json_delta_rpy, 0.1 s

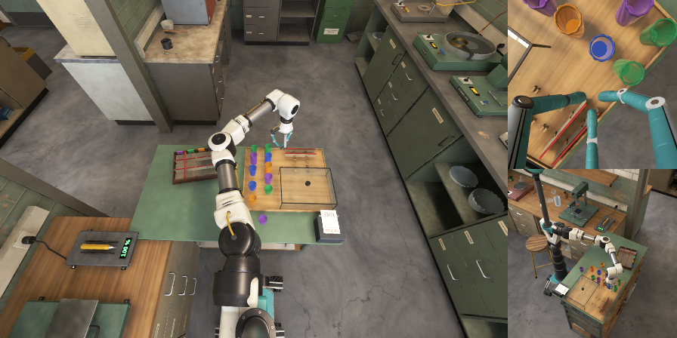R -150 -806 132, 1 0 -100, 16 -99 0, 20, tips 0 -17 199, 14 8 200, -14 8 199. Base. Head -88 58. Camera -20 -83 1049, 2 -52 -85, -100 -3 0

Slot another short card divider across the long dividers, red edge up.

{"arm": {"position": {"x": -23.7, "y": -3.0, "z": -4.5}, "rotation": {"roll": 0.0, "pitch": 0.0, "yaw": -1.6}}}
